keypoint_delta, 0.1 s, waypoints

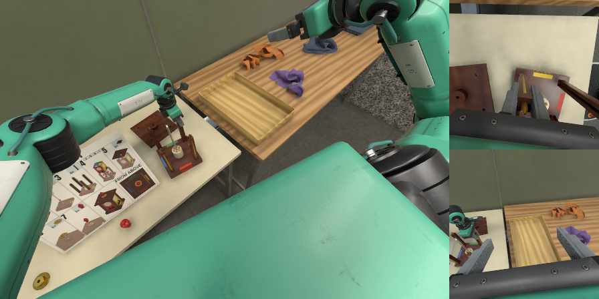R 159 201 481, -40 53 75, 79 -22 57, 110. L -203 625 546, 15 99 8, 54 -1 -84, 20. Base. Camera 794, 0 84 54, 100 0 0

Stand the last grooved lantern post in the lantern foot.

R500501501 L500502501490499514511499481 B500499500
